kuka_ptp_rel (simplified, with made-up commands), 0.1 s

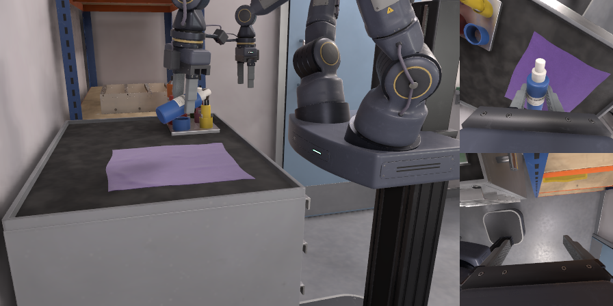R joints -13 -16 -53 123 -34 58 -24, 211 -441 1053, 0 0 -100, 0 -100 0, 110. L joints -25 35 -7 89 -14 57 -132, 508 73 1072, 8 -8 -99, -37 92 -11, 37. Torso joints 592. Base. Camera 625 897 1216, -25 -92 -29, -97 26 0

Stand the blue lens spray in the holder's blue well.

L: PTP_REL {A1 0.99, A2 1.00, A3 1.02, A4 -2.64, A5 3.02, A6 3.34, A7 0.34}
L: GRIP(29.2)
